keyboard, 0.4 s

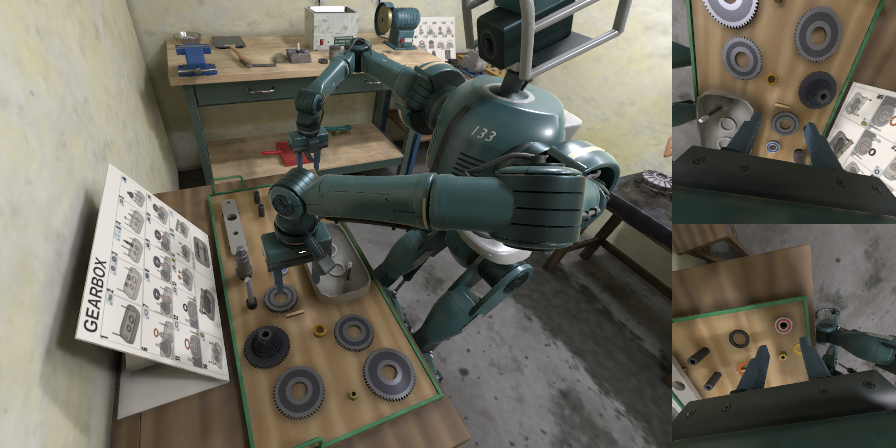R -49 579 883, 1 100 0, 91 0 42, 43. L -39 508 387, 0 100 0, -93 1 -35, 60. Base. Camera 676, 4 68 73, 100 -7 0

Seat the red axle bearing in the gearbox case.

R> a3 f19 w9 e3 L> a2 f1
